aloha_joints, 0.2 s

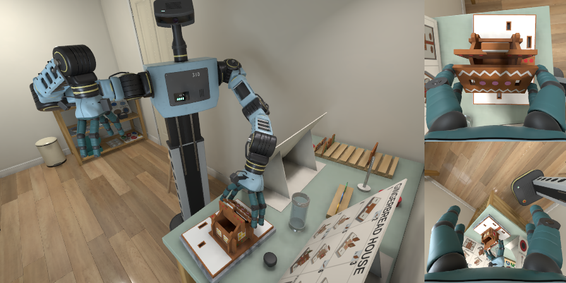R joints 107 81 -83 115 103 -111 -114, 383 -361 363, 0 0 -100, -86 50 0, 112, tips 19 -66 131, 19 66 131, -19 66 131, -19 -66 131. L joints 56 2 -48 53 -124 76 -134, 592 -30 113, 10 -42 -90, -98 -22 -1, 112, tips 19 71 128, 19 -71 128, -19 -68 130, -19 69 130. Torso joints 810. Base. Camera 1006 -277 606, -82 34 -45, 42 91 -8
[0.969, 0.030, -0.835, 0.921, -2.172, 1.325, -2.339, 1.00, 0.019, 0.071, 0.128, 0.019, -0.071, 0.128, -0.019, -0.068, 0.130, -0.019, 0.069, 0.130, 1.869, 1.421, -1.445, 2.007, 1.796, -1.929, -1.985, 1.00, 0.019, -0.066, 0.131, 0.019, 0.066, 0.131, -0.019, 0.066, 0.131, -0.019, -0.066, 0.131, 0.810, 0.000, 0.000, 0.000]

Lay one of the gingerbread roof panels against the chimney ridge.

[0.982, 0.022, -0.839, 0.909, -2.174, 1.335, -2.336, 0.99, 0.019, 0.068, 0.129, 0.019, -0.063, 0.131, -0.019, -0.060, 0.132, -0.019, 0.060, 0.133, 1.869, 1.421, -1.445, 2.007, 1.796, -1.929, -1.986, 1.00, 0.019, -0.066, 0.131, 0.019, 0.066, 0.131, -0.019, 0.066, 0.131, -0.019, -0.066, 0.131, 0.810, 0.000, 0.000, 0.000]
